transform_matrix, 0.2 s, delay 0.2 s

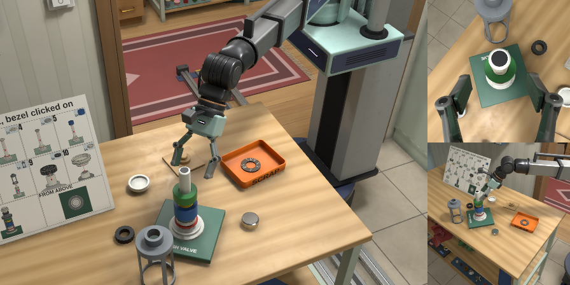R 723 525 196, 48 37 -80, 61 -79 0, 74. Camera 1029 1316 1021, -31 -68 -66, -91 41 1
matrix: 0.629 0.614 0.476 0.723 0.492 -0.789 0.367 0.525 0.601 0.003 -0.799 0.196; gripper: 0.074

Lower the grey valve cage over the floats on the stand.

matrix: 0.748 0.618 0.243 0.791 0.588 -0.786 0.190 0.581 0.308 0.001 -0.951 0.197; gripper: 0.062
